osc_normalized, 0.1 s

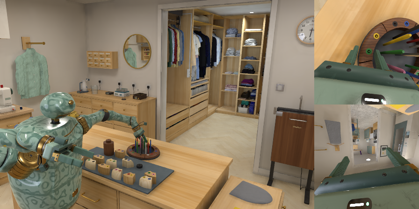R 401 -354 1296, 96 6 -29, -12 97 -21, 110. L 366 765 900, 55 -6 -83, -9 -100 1, 47. Base. Camera 768 -1069 1671, -16 96 -23, 99 17 1

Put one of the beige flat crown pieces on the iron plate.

[0.000, 0.000, 0.000, 0.000, 0.000, 0.000, -1.00, 0.002, 0.001, 0.021, 0.000, 0.000, 0.000, 0.01, 0.000, 0.000, 0.000]
